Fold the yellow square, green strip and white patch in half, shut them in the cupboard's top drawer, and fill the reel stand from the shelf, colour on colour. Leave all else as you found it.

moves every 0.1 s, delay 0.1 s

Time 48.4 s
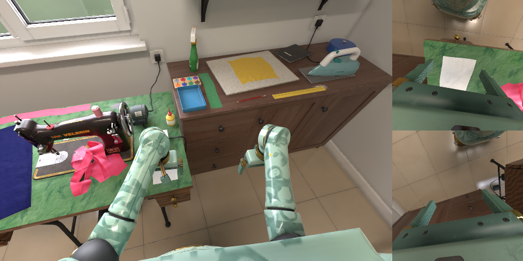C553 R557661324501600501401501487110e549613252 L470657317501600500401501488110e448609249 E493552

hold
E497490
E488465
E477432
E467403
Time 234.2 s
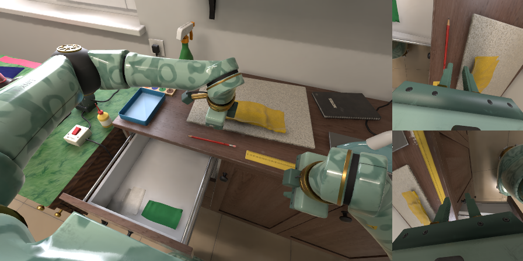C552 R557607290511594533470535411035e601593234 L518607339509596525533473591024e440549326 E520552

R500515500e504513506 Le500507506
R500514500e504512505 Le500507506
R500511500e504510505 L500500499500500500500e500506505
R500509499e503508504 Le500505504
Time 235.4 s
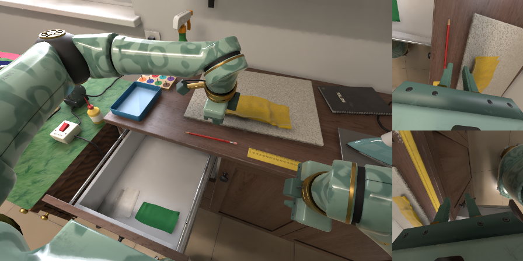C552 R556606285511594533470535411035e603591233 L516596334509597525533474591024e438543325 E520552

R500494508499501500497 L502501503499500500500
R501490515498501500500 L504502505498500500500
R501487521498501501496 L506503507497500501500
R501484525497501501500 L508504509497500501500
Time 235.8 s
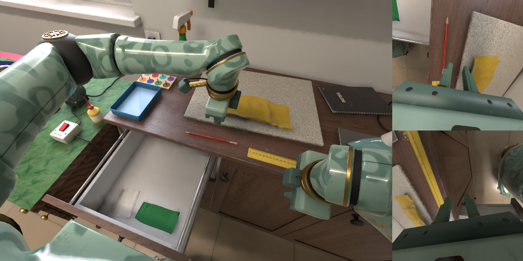C552 R556603290511594531470533411030e604588238 L517597336509597523533476591024e439544325 E520552

R502482527497501501500 L508504510497500501500
R502482527497501501500 L507504510496500501500
R501484527497501502496 L508503510496500501500
R502488527497501502500 L508503509497500501500
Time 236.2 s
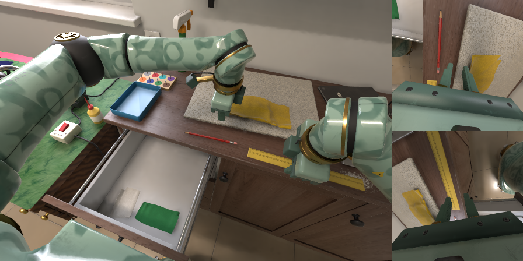C552 R557596302510596526468528410026e603580249 L521599340507598517534482592024e444544325 E520552

R503493527497501501500 L508503509497500501500
R503498528497500501500 L508504510497500501500
R503504529496500502500 L508504510497500501500
R504508530495500502500 L507503510497500501500
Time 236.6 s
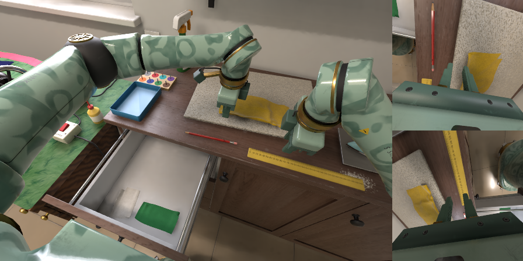C552 R558594314508598520466521408026e598576257 L525601345505599512534487593024e449545325 E520552

R505509530495500502500e484498513 L508503510497500501500
R505510529495500502500e482497513 L508503510497500501500
R505510529496500502500e477499514 L508503509497500501500
R504510529496500502500e474499516 L507503509497500501500
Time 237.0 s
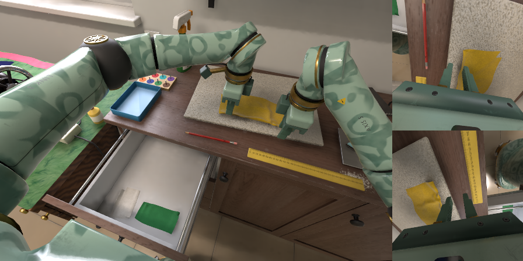C552 R560598327504599511466511407026e591575263 L528603349503600506534493594024e456545324 E520552

R504510530495500502500e470497517 L507504510497500501500
R505510528496500501500e468494517 L508503510497500501500
R504509525496500501500e468491516 L507502508498500501500
R503506518e475492513 L505501505499500501500
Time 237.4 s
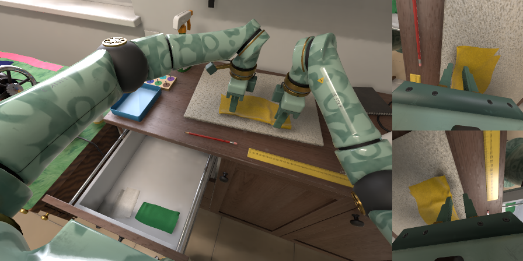C552 R562602340501600502466502406026e578573271 L532604354501600501534499594024e465545321 E520552

R501504511499500500500e484494508 L502501504
R501501505e492497503 L501500501500500500500
R501500501
hold
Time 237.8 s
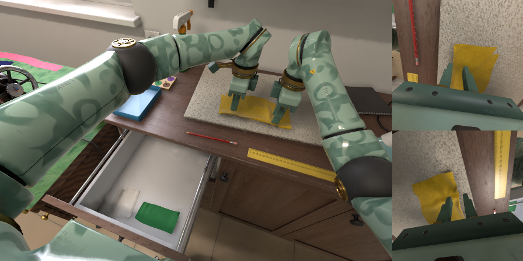C552 R562604344500600499466499406026e570569275 L533605355500600500534500594024e469545320 E520552

hold
hold
R500501500 L500500500
R499502500 L500502499
R499503500 L501503498
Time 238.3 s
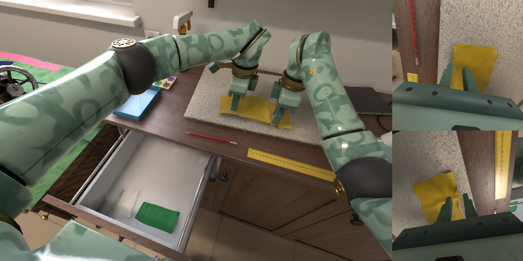C552 R563604344500600500466500406026e570570275 L533605355500600500534500594024e469545320 E520552

R499504500 L501504498
R499504500 L501504498
R499505500e493504500 L501505498
R500505500e492504500 L501505498
